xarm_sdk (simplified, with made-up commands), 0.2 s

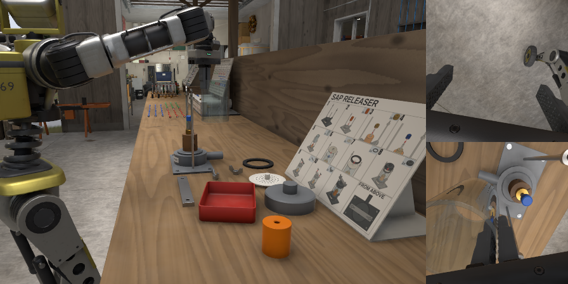R 525 -159 282, -1 0 -100, -100 7 1, 5. L 160 553 252, 0 0 -100, 0 -100 0, 110. Base. Camera -244 -986 342, 68 70 -23, 71 -70 -1
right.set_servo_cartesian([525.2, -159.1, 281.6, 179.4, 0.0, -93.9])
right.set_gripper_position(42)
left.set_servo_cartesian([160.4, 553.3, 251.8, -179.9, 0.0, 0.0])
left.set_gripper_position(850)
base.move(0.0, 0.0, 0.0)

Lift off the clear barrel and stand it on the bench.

right.set_servo_cartesian([560.4, -150.2, 242.6, 180.0, 0.0, -93.9])
right.set_gripper_position(0)
left.set_servo_cartesian([160.1, 553.4, 251.8, -180.0, 0.0, 0.0])
base.move(-0.1, -0.1, 0.0)
